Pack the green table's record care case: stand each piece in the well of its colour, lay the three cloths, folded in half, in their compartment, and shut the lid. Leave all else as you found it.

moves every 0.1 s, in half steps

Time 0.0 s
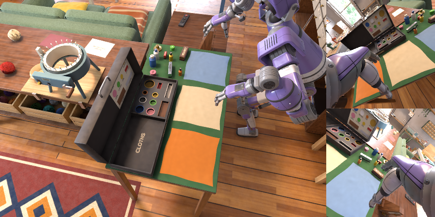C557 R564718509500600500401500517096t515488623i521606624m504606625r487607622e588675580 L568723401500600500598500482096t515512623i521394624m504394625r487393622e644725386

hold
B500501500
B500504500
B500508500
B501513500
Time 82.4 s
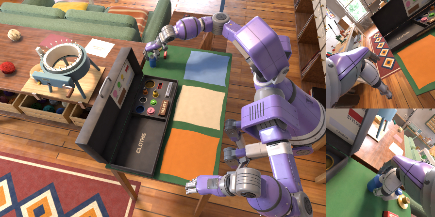C557 R473760509500600500403500523044t515517625i524575626m507576626r490541566e570711523 L530723305500600500598500482096t515512623i521394624m504394625r487393622e606725289

Rt500505500i500492500m500495500
Ri500492499m500494500
Rt500500499i500499499m500494500
Rt500503500i500495499m500499500
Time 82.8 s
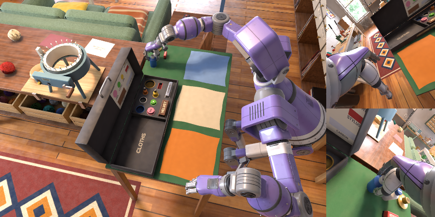C557 R473760509500600500403500523038t515517625i524570626m507570626r490541566e570711523 L530723305500600500598500482096t515512623i521394624m504394625r487393622e606725289

Rt501510498i499493499m499498499r500500499
Rt501518497i499490498m499496498r500500497
Rt502522495i498489497m499493497
Rt502520496r500500497
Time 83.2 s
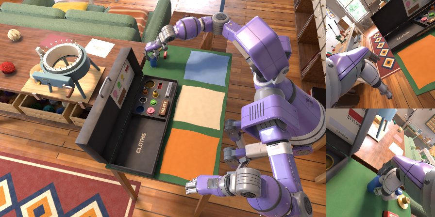C557 R473760509500600500403500523035t514520624i524568626m506570625r490541563e570711523 L530723305500600500598500482096t515512623i521394624m504394625r487393622e606725289

Ri498488497m500492497r500500497
hold
Rm500493498r500500497
hold
Rr500501497
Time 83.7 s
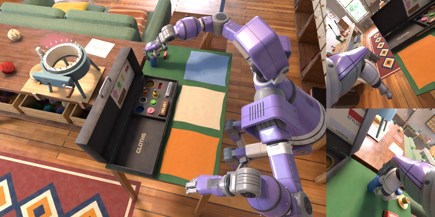C557 R473760509500600500403500523035t514520624i524568626m506570625r490541559e570711523 L530723305500600500598500482096t515512623i521394624m504394625r487393622e606725289

R500494500
R500484500
R500468500r500501498
R500452500
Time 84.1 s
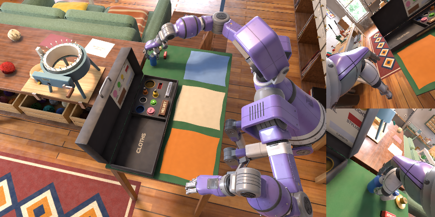C557 R473755509500600500403500523035t514520624i524568626m506570625r490542557e570710523 L530723305500600500598500482096t515512623i521394624m504394625r487393622e606725289

R500438500
R499426497
R499426482
R503440453
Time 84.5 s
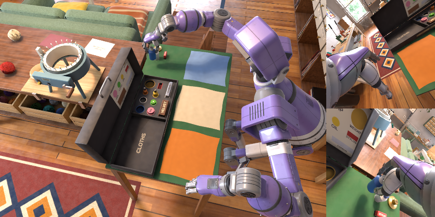C557 R473741506500600500403500523035t514520624i524568626m506570625r490542556e569704522 L530723305500600500598500482096t515512623i521394624m504394625r487393622e606725289

R505460424
R506482411
R503496403e474484475
R500500402
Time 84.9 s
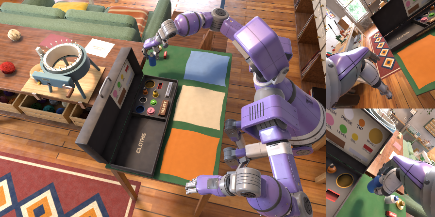C557 R474738488500600500403500523035t514520624i524568626m506570625r490542556e565701518 L530723305500600500598500482096t515512623i521394624m504394625r487393622e606725289

R495500402
R489500401
R483500403
R478500405
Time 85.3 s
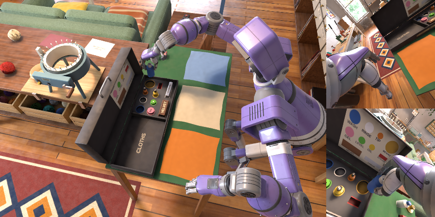C557 R471738467500600500403500523035t514520624i524568626m506570625r490542556e556699509 L530723305500600500598500482096t515512623i521394624m504394625r487393622e606725289

R475498404
R473498407
R471500407
R470500408
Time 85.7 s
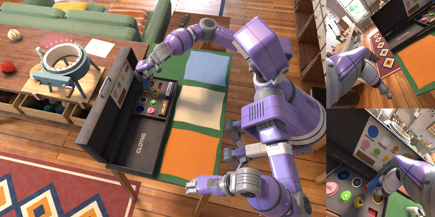C557 R465737448500600500403500523035t514520624i524568626m506570625r490542556e547698494 L530723305500600500598500482096t515512623i521394624m504394625r487393622e606725289

R470500408
R469498406
R471504411
R474512419
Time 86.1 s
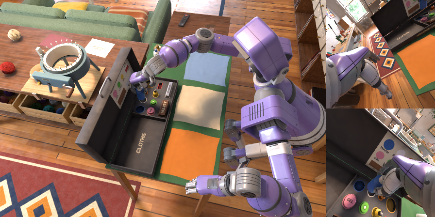C557 R459738429501600500403501523035t514520624i524568626m506570625r490542556e541698475 L530723304500600500598500482096t515512623i521394624m504394625r487393622e606725289

R482528442
R488542467
R495550487
R499548497
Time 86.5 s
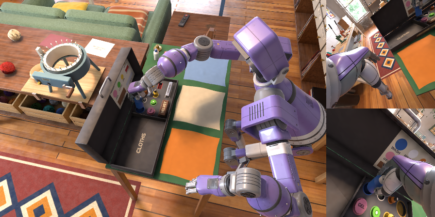C557 R457747422500600500403500523035t514520624i524568626m506570625r490542556e539702465 L530723305500600500598500482096t515512623i521394624m504394625r487393622e606725289

R500538500
R500526500
R500516500
hold
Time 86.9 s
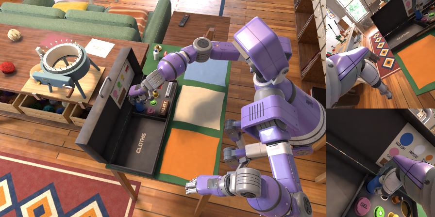C557 R457752422500600500403500523035t514520624i524568626m506570625r490542556e539705466 L530723305500600500598500482096t515512623i521394624m504394625r487393622e606725289

hold
R500500500
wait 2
R498502499
hold
R499506497
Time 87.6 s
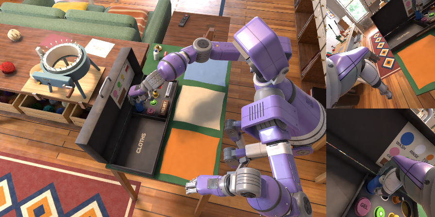C557 R457752422500600500403500523035t514520624i524568626m506570625r490542556e539705466 L530723305500600500598500482096t515512623i521394624m504394625r487393622e606725289

R501506498
R500508500
R499506502
R500506500
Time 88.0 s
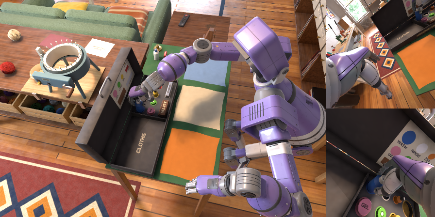C557 R457754422500600500403500523035t514520624i524568626m506570625r490542556e539706466 L530723305500600500598500482096t515512623i521394624m504394625r487393622e606725289

R500506500
R500506500
R500508500
R500506500
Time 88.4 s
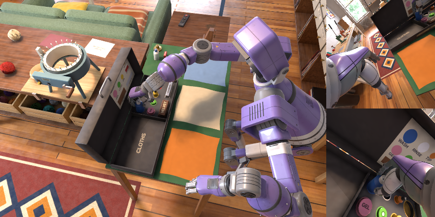C557 R457755422500600500403500523035t514520624i524568626m506570625r490542556e539707466 L530723305500600500598500482096t515512623i521394624m504394625r487393622e606725289

R500506500
R500506500
R500506500
hold
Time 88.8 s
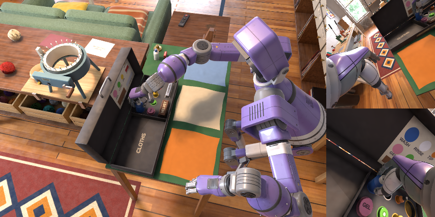C557 R457757422500600500403500523035t514520624i524568626m506570625r490542556e539708466 L530723305500600500598500482096t515512623i521394624m504394625r487393622e606725289

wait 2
R500500500t501510498i499494499m500496499
Rt500501500i500499500m500499500
Rt500499500i500501500m500501500
Rt500499500i500502500m500502500
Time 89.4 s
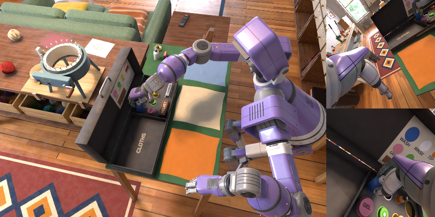C557 R457757422500600500403500523037t514518625i524569626m506570625r490542556e539708466 L530723305500600500598500482096t515512623i521394624m504394625r487393622e606725289

Rt500499500i500502500m500503500
Rt500498500i500503500m500503500
Rt501496500i500507500m500504500r500499504
Rt501498500r500498506
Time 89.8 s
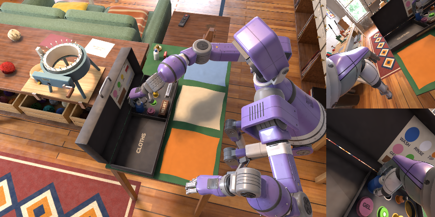C557 R457757422500600500403500523043t514516625i524573626m506574625r490542557e539708466 L530723305500600500598500482096t515512623i521394624m504394625r487393622e606725289

Rt501500500i500504499r500498506
Rt500502500m500501500r500499506
hold
Rr500500503
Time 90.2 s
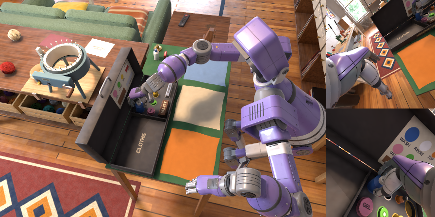C557 R457757422500600500403500523046t515516625i524577625m506576625r490540564e539708466 L530723305500600500598500482096t515512623i521394624m504394625r487393622e606725289

Rt500501500
hold
hold
R500484500m500501500
R502466501
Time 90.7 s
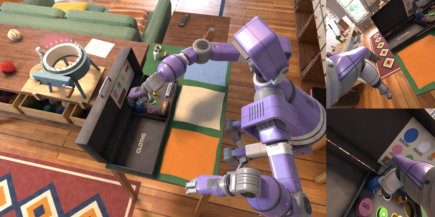C557 R457755422500600500403500523046t515517625i524577625m506577625r490540566e539707466 L530723305500600500598500482096t515512623i521394624m504394625r487393622e606725289

R502444505
R504434515
R514448543
R526472570
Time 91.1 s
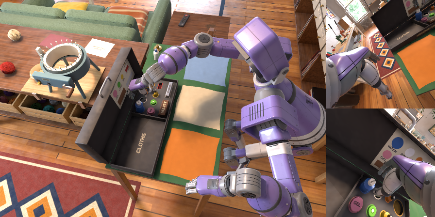C557 R459744428500600500403500523046t515517625i524577625m506577625r490540566e540701470 L530723304500600500598500482096t515512623i521394624m504394625r487393622e606725289

R532488591
R533496593
R533500593
R532502592
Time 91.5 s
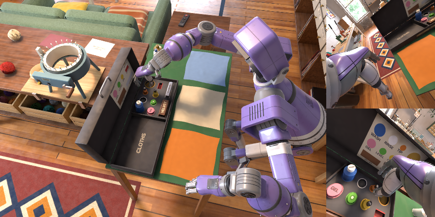C557 R466743447499600500403499523046t515517625i524577625m506577625r490540566e545700491 L530723305500600500598500482096t515512623i521394624m504394625r487393622e606725289

R532500592
R533500595
R530500592
R528502595
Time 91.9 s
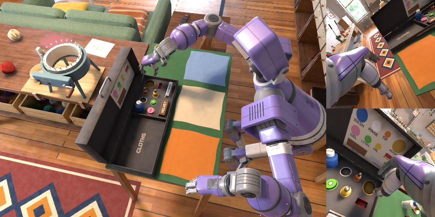C557 R472743467500600500403500523046t515517625i524577625m506577625r490540566e555701507 L530723305500600500598500482096t515512623i521394624m504394625r487393622e606725289

R524502596
R520500594
R517500597
R514500598
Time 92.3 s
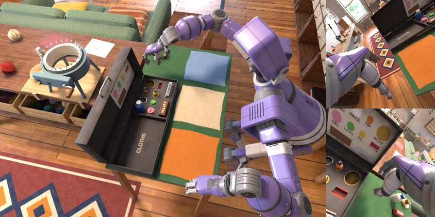C557 R476743487500600500403500523046t515517625i524577625m506577625r490540566e565703518 L530723305500600500598500482096t515512623i521394624m504394625r487393622e606725289

R509500598
R507500599
R505500598
R504500600
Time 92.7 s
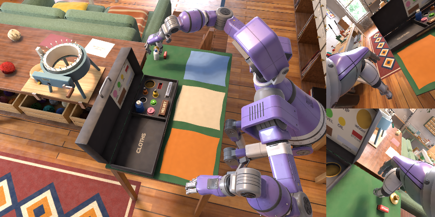C557 R478743508500600500403500523046t515517625i524577625m506577625r490540566e572704525 L530723305500600500598500482096t515512623i521394624m504394625r487393622e606725289

R504502591
R503508578e513500510
R502520555
R503532534
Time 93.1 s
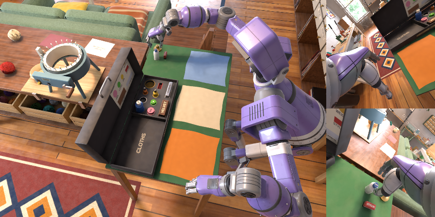C557 R478746522500600500403500523046t515517625i524577625m506577625r490540566e576705527 L530723305500600500598500482096t515512623i521394624m504394625r487393622e606725289

R503536514
R500530504
hold
hold
